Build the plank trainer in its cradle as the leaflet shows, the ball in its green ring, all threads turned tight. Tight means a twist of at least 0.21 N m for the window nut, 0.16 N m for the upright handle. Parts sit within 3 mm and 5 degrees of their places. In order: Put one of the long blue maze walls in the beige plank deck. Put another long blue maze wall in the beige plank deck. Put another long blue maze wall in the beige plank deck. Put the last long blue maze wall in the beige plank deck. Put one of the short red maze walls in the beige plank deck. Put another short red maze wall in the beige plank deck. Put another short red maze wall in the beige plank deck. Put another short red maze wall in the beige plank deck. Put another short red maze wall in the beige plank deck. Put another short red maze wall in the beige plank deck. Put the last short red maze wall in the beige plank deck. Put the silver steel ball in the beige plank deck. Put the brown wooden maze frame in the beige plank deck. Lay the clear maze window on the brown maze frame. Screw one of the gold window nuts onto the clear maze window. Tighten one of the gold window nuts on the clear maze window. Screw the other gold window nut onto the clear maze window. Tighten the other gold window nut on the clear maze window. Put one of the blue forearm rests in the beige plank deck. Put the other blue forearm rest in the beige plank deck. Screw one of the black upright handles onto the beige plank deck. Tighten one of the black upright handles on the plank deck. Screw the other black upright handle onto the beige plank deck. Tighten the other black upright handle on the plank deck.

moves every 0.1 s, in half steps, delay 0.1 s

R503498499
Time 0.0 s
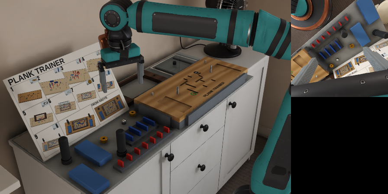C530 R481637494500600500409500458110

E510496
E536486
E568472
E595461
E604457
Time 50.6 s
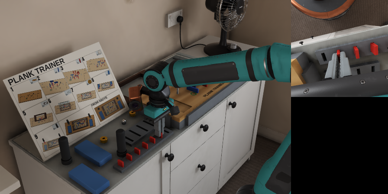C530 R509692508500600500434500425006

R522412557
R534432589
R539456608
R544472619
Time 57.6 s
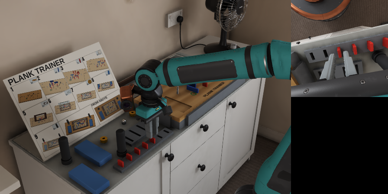C530 R503689500500600500435500424020

R502522499
R502530499500502500500
R500526500
R500516500
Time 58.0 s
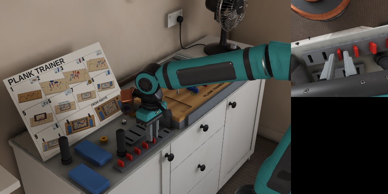C530 R503694501500600500434500425020

hold
hold
R500498497500500500480
hold
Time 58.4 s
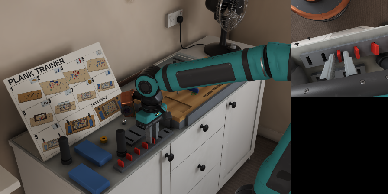C530 R503695501500600500434500425012

R501498499
hold
R501494499
R501470499
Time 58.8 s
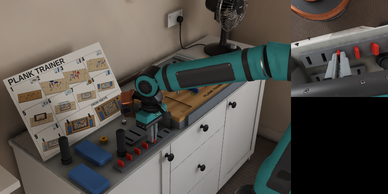C530 R503695501500600500434500425006

R504440504
R517418525
R532416550
R549440577
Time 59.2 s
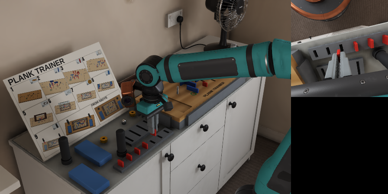C530 R505682505500600499434499425006

R560466594
R566484605
R569488608
R567490609
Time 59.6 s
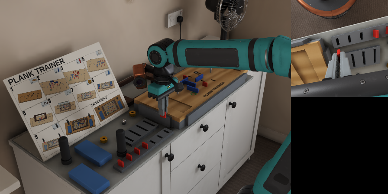C530 R515678520499600499434498425006

R567490609
R567492609
R570492610
R570490609
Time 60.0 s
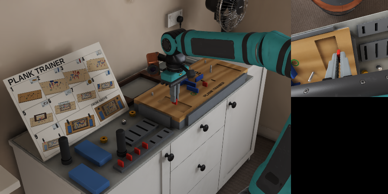C530 R527676540499600499434499425006

R569490610
R568490609
R567492609
R569490607
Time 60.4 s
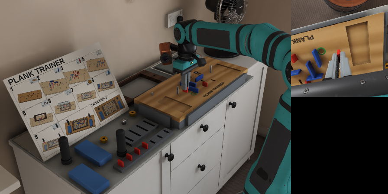C530 R539674560499600499434499425006

R569490607
R568490609
R567494609501498499500
R566506605
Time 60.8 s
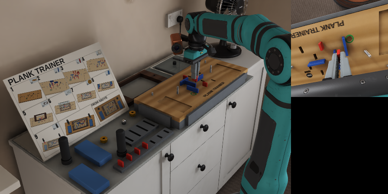C530 R551673579499600499434499425006

R559522592
R541542563
R519550531
R505538509
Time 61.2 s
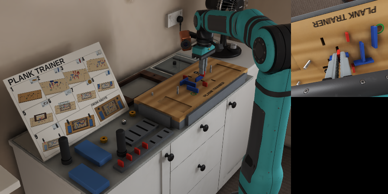C530 R560679595500600499435499424006

hold
hold
hold
R500500497
R500504497
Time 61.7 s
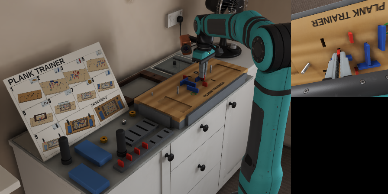C530 R560681595500600500435500424006

R499508498
R499510499
R500510500
R501510499
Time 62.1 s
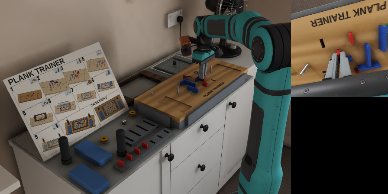C530 R560683595500600500435500424006

R500512497
R500510497
hold
hold
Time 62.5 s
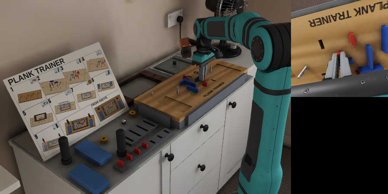C530 R560685595500600500435500424006

R500498497
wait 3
R500498500500500500510
R500498500500500500509
hold
R500498497
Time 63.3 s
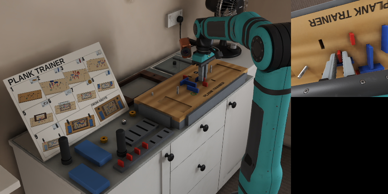C530 R560685595500600500435500424015

R500492497
R498470494
R494446487
R475442458
R455454425
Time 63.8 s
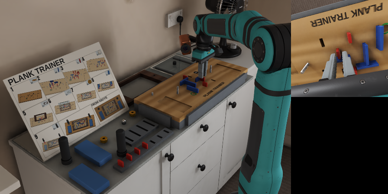C530 R559679594500600500435500424015

R438480400
R433494391
R431506388
R430508388500500500505
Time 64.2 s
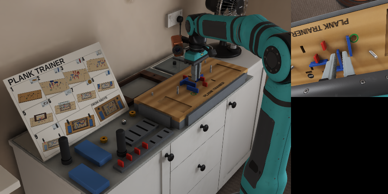C530 R549675577500600500435500424015

R431510387
R431510387
R431510388
R430508388
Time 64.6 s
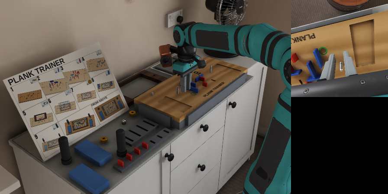C530 R535678554501600501435501424020

R430508388
R432508386
R433510388
R433510388
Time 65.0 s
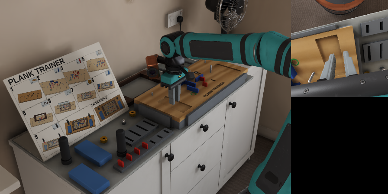C530 R522679534501600501435501424020

R430510388
R430508388
R430508389
R430510388
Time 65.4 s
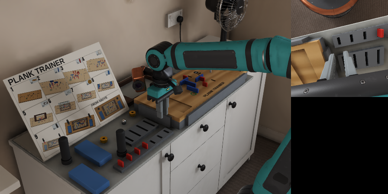C530 R510681514501600501435501424020

R428510387
R433514391
R451528418
R472542450
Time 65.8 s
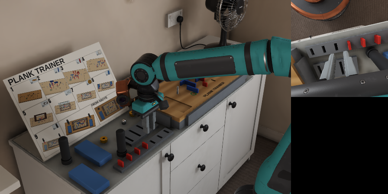C530 R499683497501600501435501424020

R489536478
hold
hold
hold
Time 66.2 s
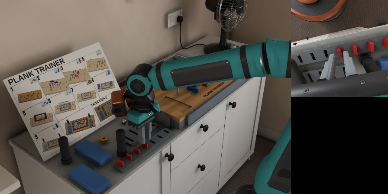C530 R497689493500600500435500424020

R500512500
R500522500
R499530499
R499526499
R500518497
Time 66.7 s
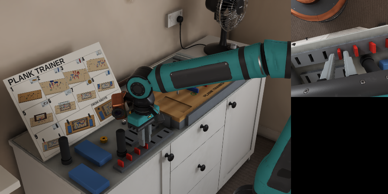C530 R496692493500600500435500424020

hold
R501500499
R501498499501500501480
hold
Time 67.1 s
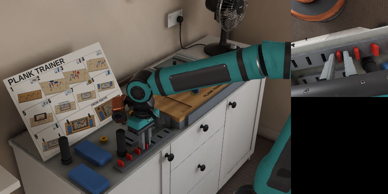C530 R496695493500600500435500424020

R501498499
hold
R500492500
R501466502
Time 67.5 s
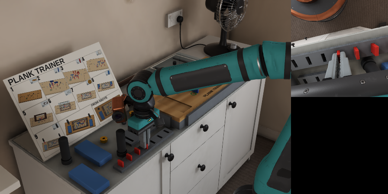C530 R496695493500600500435500424006

R505436506
R517416530
R530416558
R542436589
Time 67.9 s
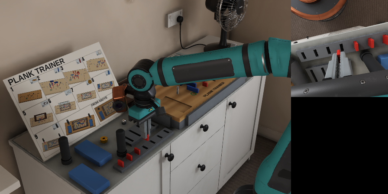C530 R499682498499600500435500424006

R549460607
R555478618
R555482621
R556482623
